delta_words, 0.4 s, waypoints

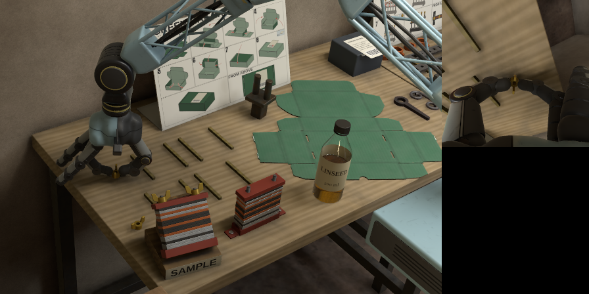R -157 1012 1226, -3 100 0, -99 -3 -10, 12, tips 0 -21 157, 30 116 165, 0 14 159, -30 120 161. Base. Camera 1030, 5 60 80, 100 -8 0

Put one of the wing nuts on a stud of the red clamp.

R right 25 up 82 near 5 cw 12 close 12t500504499i500499501m500496499r500491506 B500500500
